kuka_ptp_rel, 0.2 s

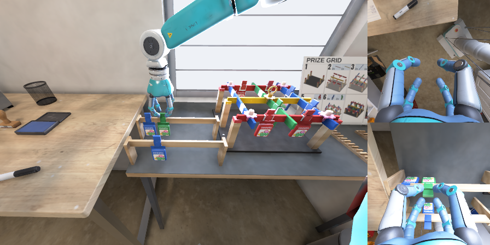R joints 77 36 -96 68 -85 63 34, 533 -194 876, -1 2 -100, -98 -22 0, 30, tips 0 -22 123, 20 0 123, 0 21 123, -20 0 123. L joints 84 78 -78 126 -82 81 -22, 366 283 1082, 0 0 -100, 6 -100 0, 48, tips 0 31 123, 31 0 123, 0 -31 123, -31 0 123. Torso joints 536. Base. Head -32 38. Camera 150 -46 1143, 67 -42 -62, -53 -85 0

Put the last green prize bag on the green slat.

R: PTP_REL {A1 -0.41, A2 -0.53, A3 -0.06, A4 -0.73, A5 -0.08, A6 -0.25, A7 -0.24}
R: GRIP(22.1)
R: SET_thumb({thumb_x 0.0, thumb_y 2.4, thumb_z 0.0})
R: SET_index({index_x -3.0, index_y 0.0, index_z 0.1})
R: SET_middle({middle_x 0.0, middle_y -2.8, middle_z 0.1})
R: SET_ring({ring_x 3.0, ring_y 0.0, ring_z 0.1})
L: GRIP(48.2)
